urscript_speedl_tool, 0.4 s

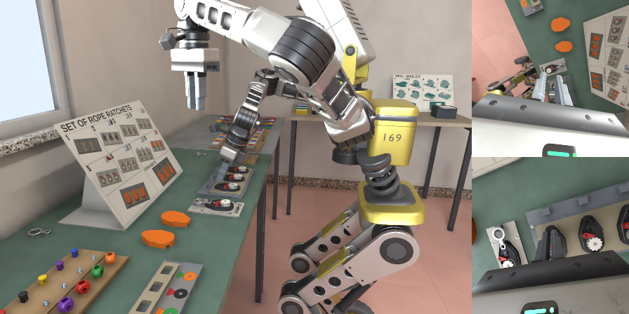R -47 376 942, -36 93 9, 26 0 97, 5. L -90 112 730, 0 100 0, -73 0 69, 18. Base. Camera 425, 0 31 95, 100 0 0

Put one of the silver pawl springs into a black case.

speedl(in_tool([-0.006, 0.002, 0.013, 0.00, 0.00, 0.01]), a=5) # right
rq_move(241) # right
speedl(in_tool([0.000, 0.000, 0.000, 0.00, 0.00, 0.00]), a=5) # left
rq_move(213) # left
set_base([0.000, 0.000, 0.000])
